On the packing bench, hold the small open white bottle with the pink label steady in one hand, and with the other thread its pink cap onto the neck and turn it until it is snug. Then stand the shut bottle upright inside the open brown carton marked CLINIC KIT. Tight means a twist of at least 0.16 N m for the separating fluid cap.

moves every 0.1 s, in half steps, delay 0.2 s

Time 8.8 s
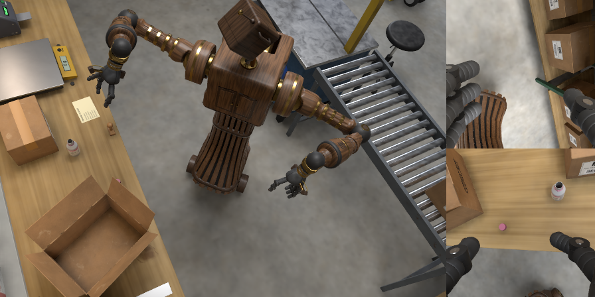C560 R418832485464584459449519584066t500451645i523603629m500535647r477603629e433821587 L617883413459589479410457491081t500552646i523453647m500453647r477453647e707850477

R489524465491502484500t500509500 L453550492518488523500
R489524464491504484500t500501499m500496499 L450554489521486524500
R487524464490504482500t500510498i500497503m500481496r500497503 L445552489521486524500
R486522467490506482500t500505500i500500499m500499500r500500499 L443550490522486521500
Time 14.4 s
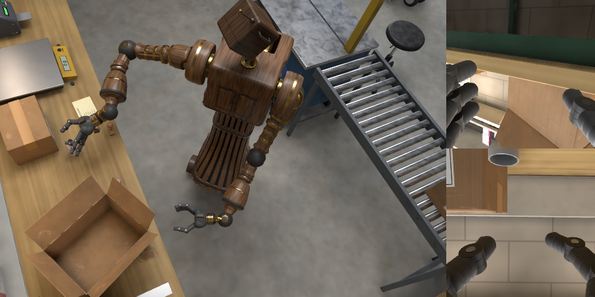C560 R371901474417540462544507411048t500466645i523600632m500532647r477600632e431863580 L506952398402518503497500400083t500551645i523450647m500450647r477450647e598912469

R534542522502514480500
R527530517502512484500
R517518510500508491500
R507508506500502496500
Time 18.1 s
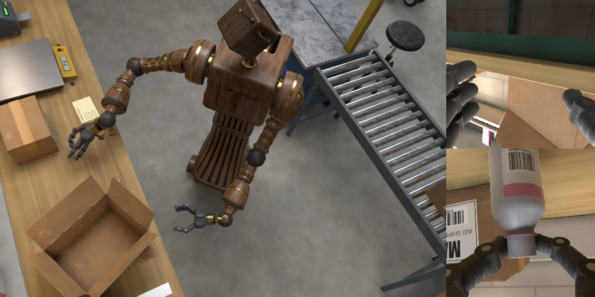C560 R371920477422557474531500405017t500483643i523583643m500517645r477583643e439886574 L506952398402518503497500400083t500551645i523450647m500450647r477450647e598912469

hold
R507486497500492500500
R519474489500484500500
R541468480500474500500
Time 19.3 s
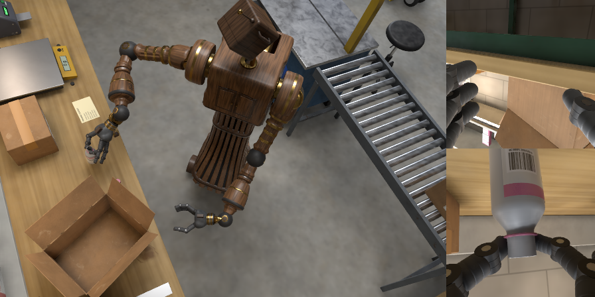C560 R396910464439557445567500426017t500483643i523580645m500517645r477580645e432865581 L506952398402518503497500400083t500551645i523450647m500450647r477450647e598912469

R593488462499466498500
R593490462499464498500
R591492463500464500500
R589494464500464500500
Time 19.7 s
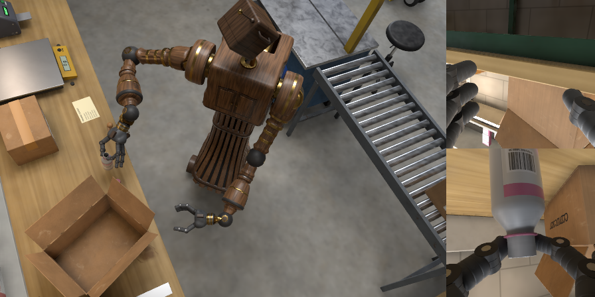C560 R420906454457558430585500448017t500483643i523580645m500517645r477580645e435874580 L506952398402518503497500400083t500551645i523450647m500450647r477450647e598912469

R589496464498464501500
R586502463498464501500
R584504462500464500500
R579506461500464500500
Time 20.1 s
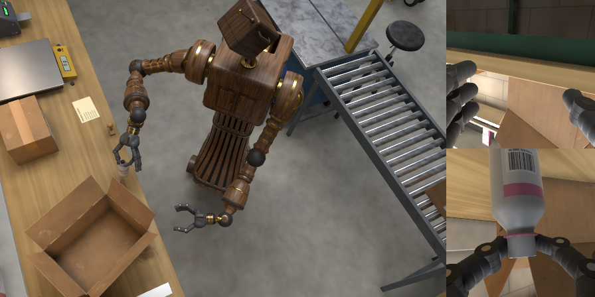C560 R440905445478557421596500473017t500483643i523580645m500517645r477580645e444893574 L506952398402518503497500400083t500551645i523450647m500450647r477450647e598912469

R576510459500464500500
R571514458500464500500
R569518457500464500500
R563522455500464500500
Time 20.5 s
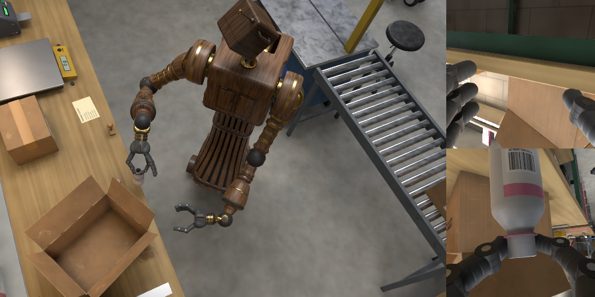C560 R458907436500557418600500500017t500483643i523580645m500517645r477580645e458910562 L506952398402518503497500400083t500551645i523450647m500450647r477450647e598912469

R558526453500464500500
R555530450500466500500
R550534450500466500500
R544538446500464500500
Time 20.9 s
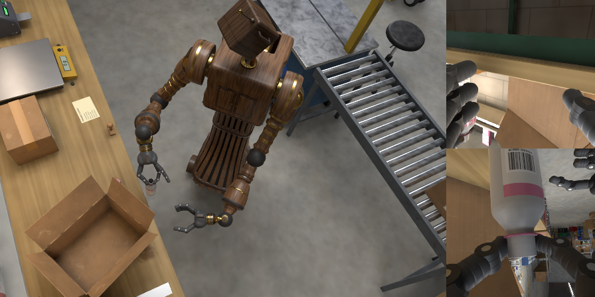C560 R471912427520557420597500524017t500483643i523580645m500517645r477580645e473920546 L506952398402518503497500400083t500551645i523450647m500450647r477450647e598912469

R541540443500464500500
R536544443500464500500
R531548441502464499500
R525548441502466499500
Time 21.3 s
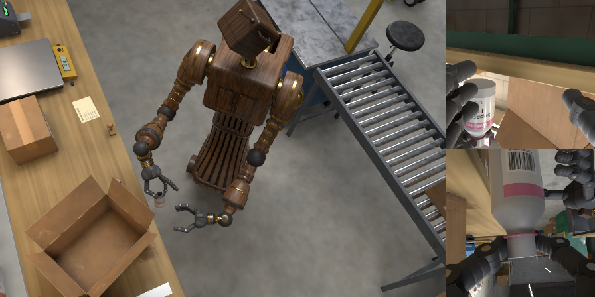C560 R484921414543557430585500552017t500483643i523580645m500517645r477580645e483921530 L506952398402518503497500400083t500551645i523450647m500450647r477450647e598912469

R523544447500468500500
R519530463498472501500
R514514481500480500500
R506506493501490502500
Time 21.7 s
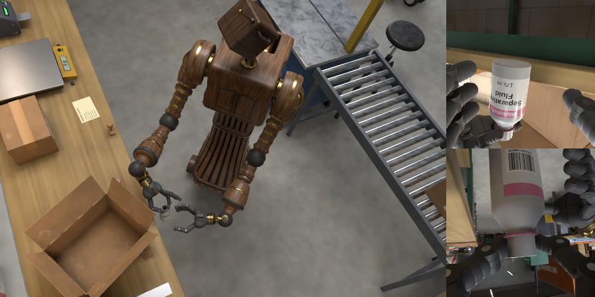C560 R490932401560557444568499573017t500483643i523580645m500517645r477580645e486915512 L506953398402518503497500400083t500551645i523450647m500450647r477450647e598912469

hold
R501498502
hold
L498500501t500495500i500504500m500504500r500504500
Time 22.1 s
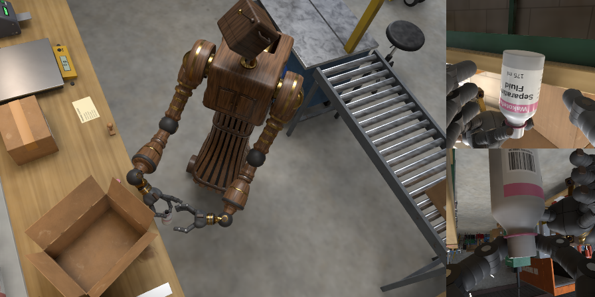C560 R492935398565557451560500580017t500483643i523580645m500517645r477580645e486911506 L506952398402518503497500400083t500551645i523450647m500450647r477450647e598912469

L486500502499498498500t500494500i500505500m500505500r500505500
L473502503497498499500
L464504502497500499500t500497500i500505500m500505500r500505500
L460506502497500499500i500505500m500505500r500505500
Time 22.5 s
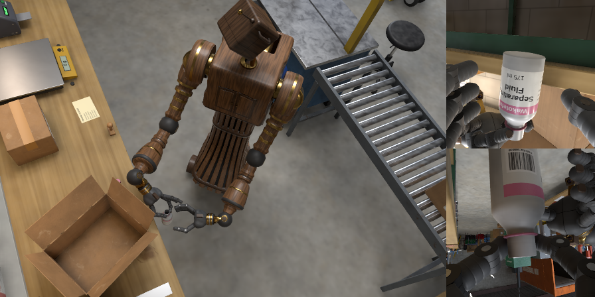C560 R492935398565557450561500580017t500483643i523580645m500517645r477580645e486911506 L505953398402519502498500400078t500548645i523453647m500453647r477453647e597912469

L466504502i500505500m500505500r500505500
L478504501499500498500t500498500
Lt500496500
Lt500493500i500503500m500503500r500503500
